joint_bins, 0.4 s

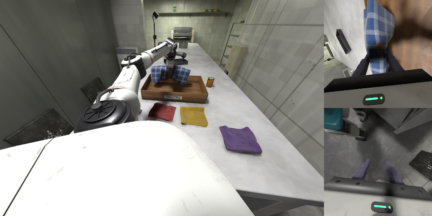R joints 112 70 -91 131 109 -100 -28, 320 -275 129, 0 0 -100, 100 0 0, 61. L joints 98 79 -86 45 61 -65 -57, 428 880 148, 27 58 -76, -32 -69 -64, 61. Torso joints 400. Base. Head 72 38. Camera 97 82 442, 24 75 -62, 95 -31 0

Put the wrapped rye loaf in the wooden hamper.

128 128 128 128 128 128 128 121 104 110 128 85 143 166 116 107 128 128 128 128 128 128
